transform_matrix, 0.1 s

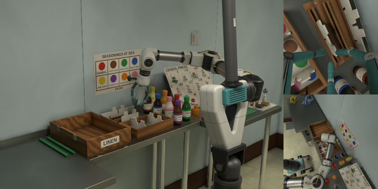R 689 -33 935, 34 0 -94, 57 -79 21, 27, tips 0 -20 199, 17 10 199, -17 10 199. Base. Camera -880 1228 1555, 74 -61 -27, -64 -77 1
matrix: 0.749 0.571 0.336 0.689 0.607 -0.794 -0.005 -0.033 0.264 0.207 -0.942 0.935; gripper: 0.027; thumb: 0.000 -0.020 0.199; index: 0.017 0.010 0.199; middle: -0.017 0.010 0.199
base: 0.000 0.000 0.000

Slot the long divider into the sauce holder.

matrix: 0.589 0.730 0.346 0.721 0.762 -0.645 0.064 -0.018 0.270 0.226 -0.936 0.937
